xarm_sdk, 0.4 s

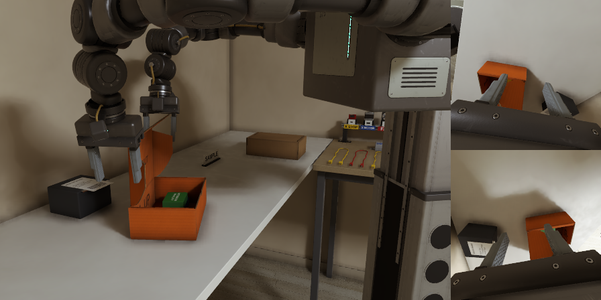R 530 -283 977, 4 22 -97, -99 15 -1, 66. L 602 83 978, -5 -22 -97, 97 -25 1, 66. Base. Camera 494 782 1191, -15 -96 -23, -99 15 0
right.set_servo_cartesian([530.1, -282.6, 976.8, -179.4, 13.1, -98.4])
right.set_gripper_position(508)
left.set_servo_cartesian([602.3, 82.6, 977.7, 179.4, 13.2, 75.6])
left.set_gripper_position(511)
base.move(0.0, 0.0, 0.0)

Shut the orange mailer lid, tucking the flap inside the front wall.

right.set_servo_cartesian([545.7, -272.8, 978.1, -179.9, 13.1, -101.3])
left.set_servo_cartesian([613.8, 68.0, 979.5, 180.1, 13.0, 78.3])
